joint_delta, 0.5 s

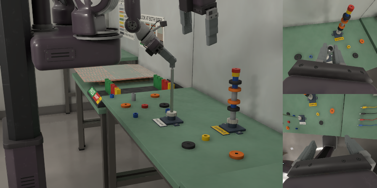R joints 29 -7 22 129 33 35 115, 323 -256 438, 23 23 -95, 17 -97 -19, 94. L joints 20 31 42 105 135 46 1, 482 224 274, 68 -29 -68, -41 -91 -1, 21. Torso joints 883. Base. Camera -171 -1098 543, 35 90 -27, 93 -36 -1

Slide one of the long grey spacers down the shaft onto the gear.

R499500500500500500501500 L501631536386534538450480 B500500500
